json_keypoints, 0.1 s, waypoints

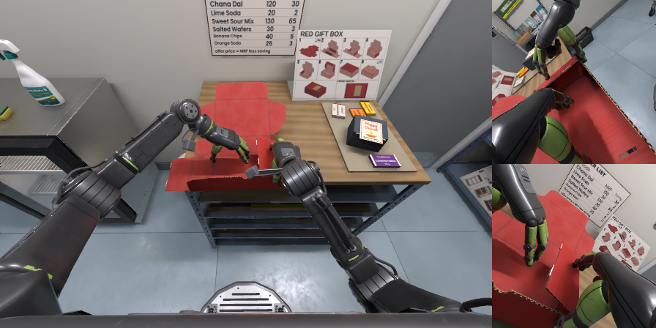R 499 -98 934, 32 3 -95, 95 -2 32, 96, tips 17 -9 123, 26 101 125, 6 106 125, -10 40 66, -22 39 60. L 531 53 910, 0 -2 -100, -2 100 -2, 96, tips 13 9 123, 21 -104 125, 5 -102 127, -13 -107 121, -28 -104 102. Base. Head 0 52. Camera 100 0 1436, 62 0 -79, -1 -100 0
{"right": {"points": [461.0, -101.6, 1047.2, 444.3, -96.6, 915.1, 554.2, -99.0, 952.0], "thumb": [16.7, -9.4, 123.2], "index": [25.6, 101.4, 125.0], "middle": [6.0, 106.3, 125.2], "ring": [-10.3, 39.8, 66.1], "little": [-21.6, 39.2, 59.6]}, "left": {"points": [530.5, 55.5, 1030.2, 529.9, 110.9, 909.0, 531.9, -5.0, 911.4], "thumb": [13.1, 8.7, 122.6], "index": [20.7, -104.3, 124.7], "middle": [5.2, -102.1, 127.3], "ring": [-12.6, -106.6, 121.4], "little": [-28.2, -104.5, 102.2]}, "base": [0.0, 0.0, 0.000], "head": [-0.006, 0.901]}

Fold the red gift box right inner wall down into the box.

{"right": {"points": [459.0, -101.5, 1046.3, 442.9, -96.8, 914.5, 550.8, -98.8, 950.3], "thumb": [17.1, -7.5, 123.1], "index": [24.6, 94.5, 126.9], "middle": [6.2, 106.3, 125.5], "ring": [-10.4, 39.8, 66.1], "little": [-21.3, 39.1, 59.1]}, "left": {"points": [531.9, 75.4, 1077.2, 527.3, 127.3, 954.7, 541.8, 12.8, 960.1], "thumb": [15.0, 12.0, 123.3], "index": [20.7, -105.4, 124.5], "middle": [4.2, -106.1, 125.2], "ring": [-12.5, -106.0, 121.4], "little": [-28.0, -104.1, 101.8]}, "base": [-0.5, 0.0, -0.001], "head": [-0.014, 0.901]}
